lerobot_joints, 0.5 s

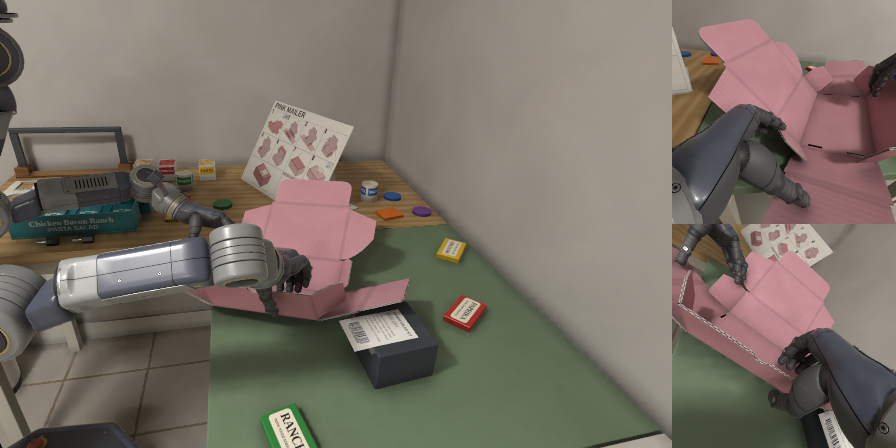R joints -6 36 7 65 41 -81 -72, 581 -49 102, 13 19 -97, 32 92 22, 38, tips 15 20 124, 21 73 125, 4 73 126, -13 74 122, -28 76 109. L joints 32 -12 -7 100 54 -55 -16, 450 182 60, 27 -67 -69, -96 -27 -11, 96, tips 15 11 123, 20 -95 127, 4 -105 125, -12 -106 122, -28 -103 103. Torso joints 621. Base. Camera 579 -648 554, 14 88 -45, 99 -14 4
{"right_j1.pos": -5.9, "right_j2.pos": 35.9, "right_j3.pos": 7.4, "right_j4.pos": 64.9, "right_j5.pos": 41.4, "right_j6.pos": -80.6, "right_j7.pos": -71.9, "right_grip.pos": 39, "right_thumb_x.pos": 14.8, "right_thumb_y.pos": 20.5, "right_thumb_z.pos": 124.1, "right_index_x.pos": 21.0, "right_index_y.pos": 73.0, "right_index_z.pos": 125.0, "right_middle_x.pos": 4.0, "right_middle_y.pos": 73.3, "right_middle_z.pos": 125.5, "right_ring_x.pos": -12.6, "right_ring_y.pos": 73.6, "right_ring_z.pos": 122.0, "right_little_x.pos": -27.6, "right_little_y.pos": 75.7, "right_little_z.pos": 109.1, "left_j1.pos": 32.3, "left_j2.pos": -11.7, "left_j3.pos": -6.9, "left_j4.pos": 99.5, "left_j5.pos": 54.2, "left_j6.pos": -55.0, "left_j7.pos": -15.5, "left_grip.pos": 100, "left_thumb_x.pos": 15.2, "left_thumb_y.pos": 11.1, "left_thumb_z.pos": 123.3, "left_index_x.pos": 20.5, "left_index_y.pos": -94.8, "left_index_z.pos": 127.0, "left_middle_x.pos": 4.1, "left_middle_y.pos": -105.4, "left_middle_z.pos": 125.4, "left_ring_x.pos": -12.4, "left_ring_y.pos": -106.0, "left_ring_z.pos": 121.9, "left_little_x.pos": -27.5, "left_little_y.pos": -102.6, "left_little_z.pos": 103.2, "t1.pos": 621.0, "forward.pos": 0.0, "left.pos": 0.0, "turn_left.pos": 0.0}

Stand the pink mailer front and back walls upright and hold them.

{"right_j1.pos": -5.9, "right_j2.pos": 35.9, "right_j3.pos": 7.4, "right_j4.pos": 64.9, "right_j5.pos": 41.4, "right_j6.pos": -80.7, "right_j7.pos": -71.9, "right_grip.pos": 29, "right_thumb_x.pos": 14.8, "right_thumb_y.pos": 25.5, "right_thumb_z.pos": 124.1, "right_index_x.pos": 21.0, "right_index_y.pos": 68.1, "right_index_z.pos": 125.0, "right_middle_x.pos": 4.1, "right_middle_y.pos": 67.0, "right_middle_z.pos": 125.3, "right_ring_x.pos": -12.6, "right_ring_y.pos": 66.0, "right_ring_z.pos": 122.1, "right_little_x.pos": -27.6, "right_little_y.pos": 69.3, "right_little_z.pos": 109.1, "left_j1.pos": 32.3, "left_j2.pos": -11.7, "left_j3.pos": -6.8, "left_j4.pos": 99.5, "left_j5.pos": 54.3, "left_j6.pos": -55.1, "left_j7.pos": -15.7, "left_grip.pos": 100, "left_thumb_x.pos": 15.0, "left_thumb_y.pos": 10.9, "left_thumb_z.pos": 124.1, "left_index_x.pos": 20.5, "left_index_y.pos": -97.0, "left_index_z.pos": 126.1, "left_middle_x.pos": 5.7, "left_middle_y.pos": -106.0, "left_middle_z.pos": 125.3, "left_ring_x.pos": -12.4, "left_ring_y.pos": -105.4, "left_ring_z.pos": 121.8, "left_little_x.pos": -27.7, "left_little_y.pos": -104.2, "left_little_z.pos": 102.9, "t1.pos": 621.0, "forward.pos": 0.0, "left.pos": 0.0, "turn_left.pos": 0.0}
